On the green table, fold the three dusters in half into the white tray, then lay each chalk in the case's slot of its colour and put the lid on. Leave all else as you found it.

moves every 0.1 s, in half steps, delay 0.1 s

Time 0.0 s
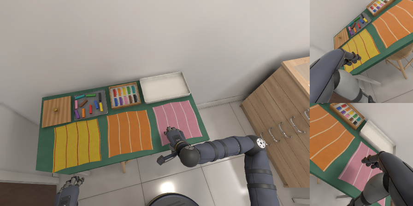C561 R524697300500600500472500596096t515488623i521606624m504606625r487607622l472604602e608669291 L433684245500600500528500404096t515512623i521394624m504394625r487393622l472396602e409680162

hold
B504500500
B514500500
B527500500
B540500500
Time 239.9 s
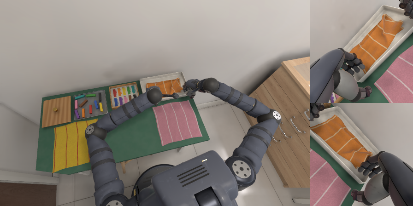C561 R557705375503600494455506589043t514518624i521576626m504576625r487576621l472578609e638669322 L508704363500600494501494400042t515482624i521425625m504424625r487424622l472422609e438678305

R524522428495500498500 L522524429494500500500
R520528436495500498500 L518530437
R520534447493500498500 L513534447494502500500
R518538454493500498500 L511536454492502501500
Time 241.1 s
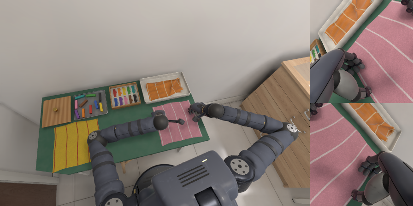C561 R566723349506599488456514589043t514518624i521576626m504576625r487576621l472578609e651670306 L515723337500599486500486401043t515482624i521424625m504424625r487424622l472422609e438691301

hold
hold
R501506502 L498506501503500501500
R503512503503500501500 L498512501
R501512502 L500514500502500499500
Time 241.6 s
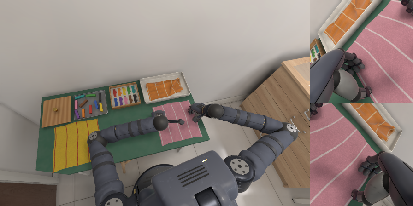C561 R566724349506599488456514589043t514518624i521576626m504576625r487576621l472578609e651670306 L515724337500599487500487401043t515482624i521424625m504424625r487424622l472422609e437691301

R500510500 L500510500
L500506500
R501506497 L499506498
R501506496 L501506496m500499500
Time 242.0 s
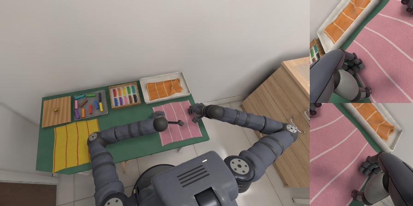C561 R566726349505599489456512589043t514518624i521576625m504576625r487576621l472578609e651671306 L515726337500599488500488401042t515482624i521424625m504424625r487424622l472422609e437692300

R502506493 L502506493i499499500
R502506489 L502506489
R504506486 L502506487
R503508484 L501506485i500502500
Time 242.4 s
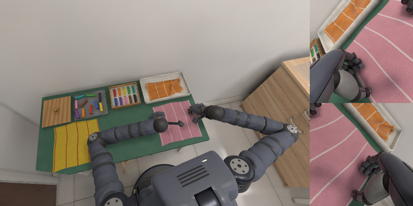C561 R566726348505599490456511589044t514518624i521578626m504576625r487576621l472578609e651670305 L515726336501599489501489401045t515482624i521422625m504423625r487424622l472422609e437693300

R503508484i501495500 L503506484i500504500
R503508484i501493500 L503506484i500506500m501502500
R503508484i501491499 L504506486i500507500
R503508484i501490499 L504506488i501508500
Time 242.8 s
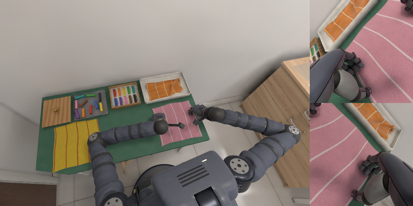C561 R567726347505599491456511589046t514518624i521582626m504576625r487576621l472578609e652670303 L515726334501599489501489401046t515482624i520419626m504423625r487424622l472422609e437693300

R502508487i501489499 L502506489i501509500
Ri500490499 L501506491i501508499m499501500
R502506493i500491499 Li500508499m499500500
Ri500492499
